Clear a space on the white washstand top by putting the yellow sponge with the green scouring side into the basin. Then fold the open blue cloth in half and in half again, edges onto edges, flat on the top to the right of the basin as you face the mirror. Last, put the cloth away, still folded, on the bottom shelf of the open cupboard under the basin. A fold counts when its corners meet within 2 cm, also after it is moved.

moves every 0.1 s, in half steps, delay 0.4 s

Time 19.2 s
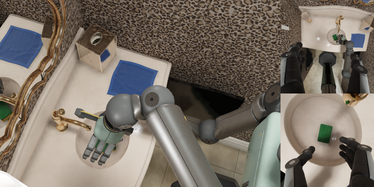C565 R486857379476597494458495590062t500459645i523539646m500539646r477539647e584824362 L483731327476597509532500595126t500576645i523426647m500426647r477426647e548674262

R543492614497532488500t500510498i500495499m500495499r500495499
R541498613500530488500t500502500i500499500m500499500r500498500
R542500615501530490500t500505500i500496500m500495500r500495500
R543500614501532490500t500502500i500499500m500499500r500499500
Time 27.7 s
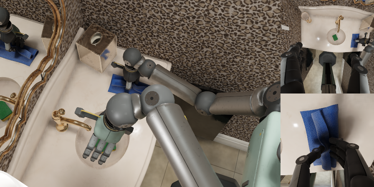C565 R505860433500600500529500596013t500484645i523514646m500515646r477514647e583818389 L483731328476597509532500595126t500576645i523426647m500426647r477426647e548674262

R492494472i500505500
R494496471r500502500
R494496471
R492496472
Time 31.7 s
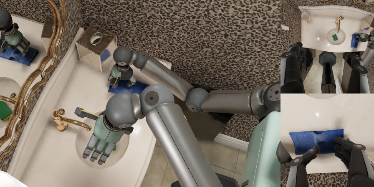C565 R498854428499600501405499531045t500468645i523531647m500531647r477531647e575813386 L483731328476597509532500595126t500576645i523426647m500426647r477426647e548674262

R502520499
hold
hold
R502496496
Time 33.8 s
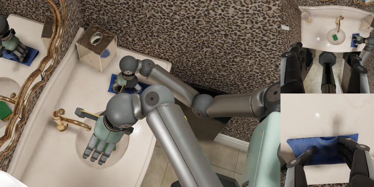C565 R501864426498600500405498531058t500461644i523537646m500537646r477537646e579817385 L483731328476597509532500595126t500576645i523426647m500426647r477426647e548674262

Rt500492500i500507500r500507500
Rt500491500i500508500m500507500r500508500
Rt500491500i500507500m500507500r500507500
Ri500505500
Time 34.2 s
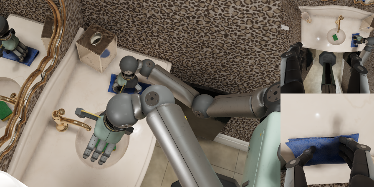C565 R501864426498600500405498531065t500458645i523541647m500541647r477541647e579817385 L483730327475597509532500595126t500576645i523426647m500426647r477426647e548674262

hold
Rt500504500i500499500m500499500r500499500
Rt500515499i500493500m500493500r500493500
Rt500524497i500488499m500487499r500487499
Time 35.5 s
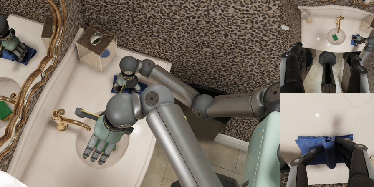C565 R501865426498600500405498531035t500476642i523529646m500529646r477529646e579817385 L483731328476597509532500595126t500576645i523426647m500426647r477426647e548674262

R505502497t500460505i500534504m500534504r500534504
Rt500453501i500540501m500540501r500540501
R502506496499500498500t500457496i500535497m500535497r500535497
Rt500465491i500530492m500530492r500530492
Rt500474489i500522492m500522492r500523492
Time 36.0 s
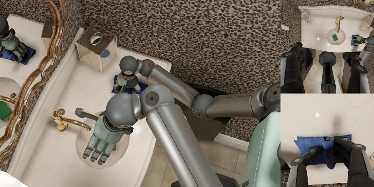C565 R501864426498600501405498531046t500469646i523533648m500533648r477533648e579817385 L483730327475597509532500595126t500576645i523426647m500426647r477426647e548674262

Ri500507498m500509496r500516493
Ri500496501m500497501r500499500
R503498498t500497497i500492503m500492503r500491503
R503498498t500502501i500494502r500490504
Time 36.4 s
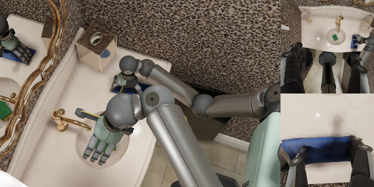C565 R501864426499600500405499531126t500425645i523576646m500576646r477575646e579817385 L483731327476597509532500595126t500576645i523426647m500426647r477426647e548675262

R503498498t500508505
Rt500509506m500498501
hold
Rt500508504
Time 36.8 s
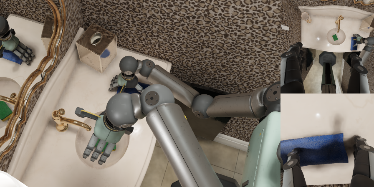C565 R501865426499600500405499531126t500415639i523576646m500577645r477578645e579817385 L483730328475597509532500595126t500576645i523426647m500426647r477426647e548674262

R503498498t500507503
Rt500507503
R503500498t500506502
hold
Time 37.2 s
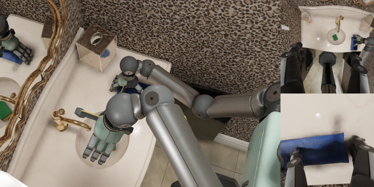C565 R501865426499600500405499531126t500420643i523575646m500574646r477575646e579817385 L483731328476597509532500595126t500576645i523426647m500426647r477426647e548674262

hold
R503500498
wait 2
R502502496
hold
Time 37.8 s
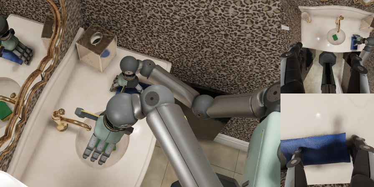C565 R502865426499600500405499531126t500425645i523575646m500574647r477575646e579817385 L483731328476597509532500595126t500576645i523426647m500426647r477426647e548674262

R503500498t500502501
hold
R503502498t500501501
R505502497
hold
Rt500501500
Rt500499500
R503494498
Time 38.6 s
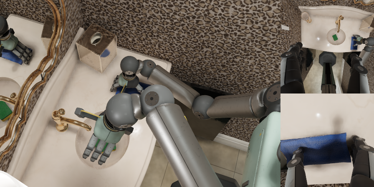C565 R502865426499600500405499531126t500426646i523575646m500574647r477575646e580818384 L483731328476597509532500595126t500576645i523426647m500426647r477426647e548674262

R503474498
R501460497t500502500i500496501m500497500r500496501
R497460499t500506499i500492500m500494500r500492500
R495470503t500509499i500489500m500491500r500489500
R491482505t500510499i500489500m500490500r500489500
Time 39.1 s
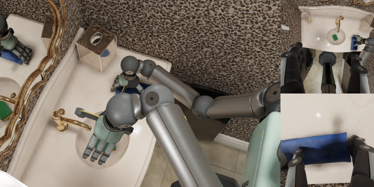C565 R503862426499600500405499531126t500425646i523575646m500574647r477575646e580818383 L483731328476597509532500595126t500576645i523426647m500426647r477426647e548674262

R488490507t500509499i500490500m500489500r500490500
R489492509t500508500i500489500m500489500r500489500
R489492509t500506500i500489500m500489500r500489500
R488492507501500497500t500506500i500488500m500489500r500488500
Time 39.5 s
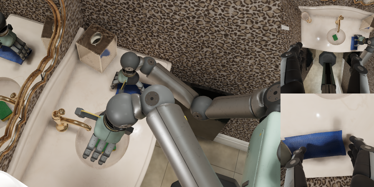C565 R501856427498600500405499531113t500433645i523564647m500565647r477564647e577816383 L483730327475597509532500595126t500576645i523426647m500426647r477426647e548674262

R488492507t500507500i500488500m500489500r500488500
R490494506t500508500i500488500m500489500r500488500
R488492507t500509500i500488500m500489500r500488500
R488494507t500509500i500488500m500489500r500488500
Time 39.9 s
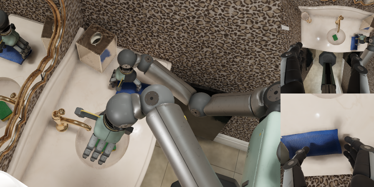C565 R498855429499600500405499531093t500441645i523551647m500552647r477551647e575813386 L483731328476597509532500595126t500576645i523426647m500426647r477426647e548674262

R488492507t500510500i500488500m500488500r500488500
R490492506t500510499i500488500m500488500r500488500
R490494506t500510500i500489500m500488500r500489500
R488492507500500500500t500510500i500495500m500494500r500495500
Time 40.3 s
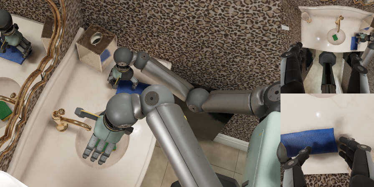C565 R495854431500600500405500531072t500449646i523537647m500539647r477537647e572809389 L483731328476597509532500595126t500576645i523426647m500426647r477426647e548674262

R488492507t500510500i500496500m500494500r500496500
R488494507t500512500i500498500r500498500
R490494506t500512500
R489492505500500500500t500509498i500494499m500494499r500494499
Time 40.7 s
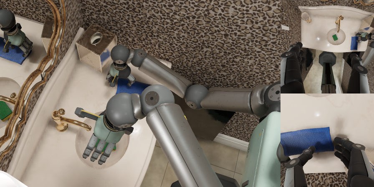C565 R492853433500600500405500531049t500460645i523525647m500527647r477525647e570806392 L483731328476597509532500595126t500576645i523426647m500426647r477426647e548674262

R490492503t500501500i500499500m500499500r500499500
Rt500502500
R502496499500500500500t500504500i500499500m500499500r500499500
Rt500515496i500494498m500494498r500494498
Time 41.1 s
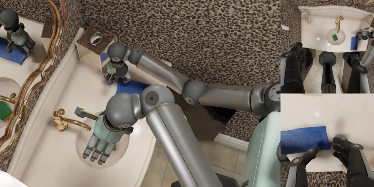C565 R489852435500600500405500531034t500471645i523523647m500523647r477523647e568802395 L483731328476597509532500595126t500576645i523426647m500426647r477426647e548674262

Rt500502500i500501500m500501500r500501500
R509502495500498500500
R524512485501494502500t500495502
R535522476501494502500
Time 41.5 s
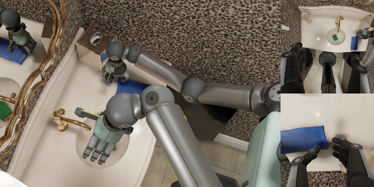C565 R489852435501600500405501531027t500476645i523521646m500521646r477520646e567801395 L483731328476597509532500595126t500576645i523426647m500426647r477426647e548674262

R535530476500494500500t500499500
R525534483500494500500
R514536492
R505532497
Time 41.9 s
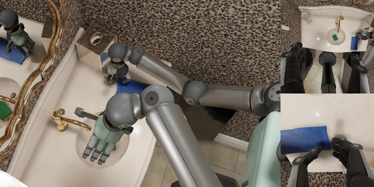C565 R493855433500600500404500528029t500476645i523522646m500522647r477522646e571807392 L483731328476597509532500595126t500576645i523426647m500426647r477426647e548674262

R502518499
R501506497
R502502496
R503504498
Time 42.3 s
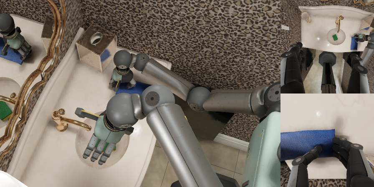C565 R496863431500600500403500525029t500475645i523522646m500523647r477522646e574811391 L483731328476597509532500595126t500576645i523426647m500426647r477426647e548674262

R503504498
hold
hold
R502502496t500502500i500498500m500497500r500498500
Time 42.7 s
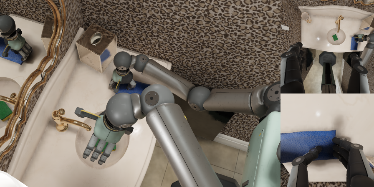C565 R496864431500600500403500526029t500476645i523523646m500523647r477523646e575811391 L483731328476597509532500595126t500576645i523426647m500426647r477426647e548674262

R502504496t500504500i500496500m500495500r500496500
hold
Rt500504500i500496500m500495500r500496500
Rt500504500i500496500m500495500r500496500
Rt500504500i500496500m500495500r500496500
Rt500504500i500496500m500495500r500496500
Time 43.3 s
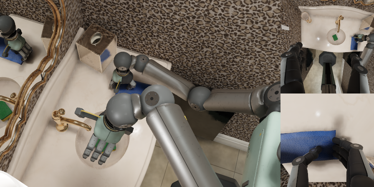C565 R496864431500600500403500526025t500477645i523521646m500520647r477521646e575811391 L483731328476597509532500595126t500576645i523426647m500426647r477426647e548674262

Rt500504500i500496500m500495500r500496500
R503504498t500504500i500496500m500495500
Rt500504500i500496500m500495500r500496500
Rt500504500i500496500m500495500
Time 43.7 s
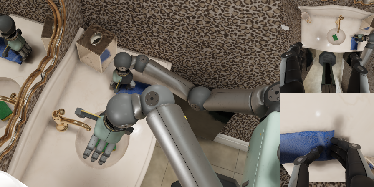C565 R496864431500600500403500526016t500481645i523516646m500515647r477516646e575811391 L483731328476597509532500595126t500576645i523426647m500426647r477426647e548674262

Rt500505500i500496501m500495500r500497501
Rt500505500i500496501m500495500r500497501
Rt500506500i500496501m500494500r500496501
Rt500501499i500494500m500498499r500495500
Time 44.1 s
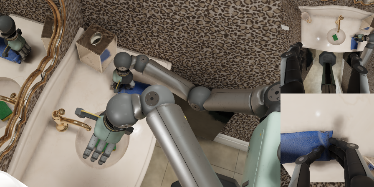C565 R496864431500600500403500526009t500484645i523512646m500511647r477512646e575811391 L483731327476597509532500595126t500576645i523426647m500426647r477426647e548674262

R503504498i500494499r500495500
Ri500493500r500494500
Ri500494499r500494500
Rr500494500
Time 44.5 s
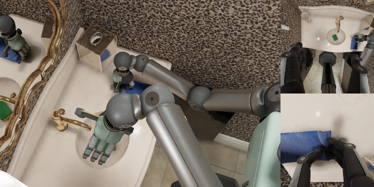C565 R496864431500600500403500526006t500485646i523508647m500509648r477509647e575811391 L483730327475597509532500595126t500576645i523426647m500426647r477426647e548674262

Rt500505499i500498498m500497499r500499499
R504502495t500508498i500497498m500496499r500498498
Rt500511496i500495497m500494498r500497497
R503504498
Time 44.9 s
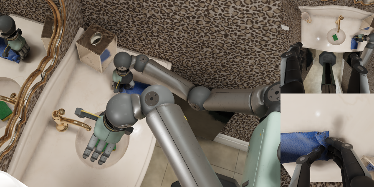C565 R496864431500600500403500526007t500484645i523503648m500509647r477504647e575811391 L483731327476597509532500595126t500576645i523426647m500426647r477426647e548674262

hold
hold
R509484495501500502500i500497499
R515470493500500504500
R521462492500500504500
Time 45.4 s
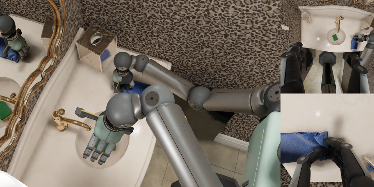C565 R496864431500600500403500526005t500486645i523502646m500509647r477501645e575811391 L483731328476597509532500595126t500576645i523426647m500426647r477426647e548674262

R524456493503500505500r500499500
R530460489502500508500
R538468486503502510500
R546482484505502511500
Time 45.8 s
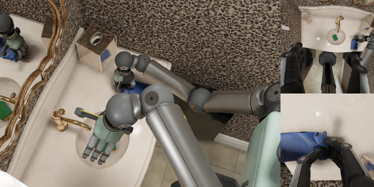C565 R498860430498600500403498525005t500487645i523501646m500509647r477501645e576814387 L483731328476597509532500595126t500576645i523426647m500426647r477426647e548674262

R552492482505502511500
R553504484505502511500
R547510485503502510500
R539518488499502503500
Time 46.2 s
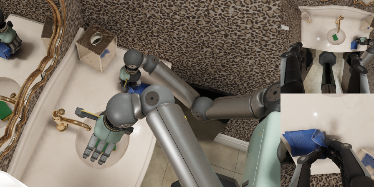C565 R504853428491600503404491526004t500487645i523501646m500509647r477501645e581820379 L483730328476597509532500595126t500576645i523426647m500426647r477426647e548674262

R527522491497500495500
R521524492498500492500
R517522494498500492500
R511512495
